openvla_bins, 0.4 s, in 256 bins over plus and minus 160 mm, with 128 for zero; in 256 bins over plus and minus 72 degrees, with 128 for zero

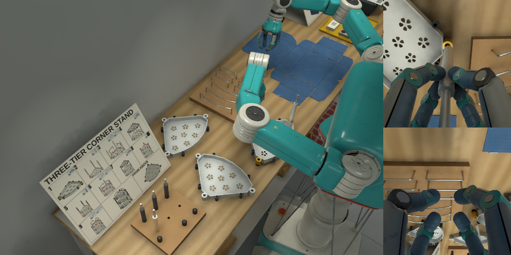R 323 -351 1667, -18 80 58, 18 61 -78, 25, tips 0 -19 123, 19 0 123, 0 19 123, -19 0 123. L 235 -89 1504, 1 64 77, -99 11 -7, 10, tips 0 11 124, 12 0 123, 0 -13 124, -12 0 122. Camera 1268, 0 -63 -77

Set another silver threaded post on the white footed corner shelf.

128 128 128 128 128 128 51 128 128 128 128 128 128 128 128 128 128 128 128 129 139 145 127 128 127 0 128 128 128 128 128 128 128 128 128 128 128 128
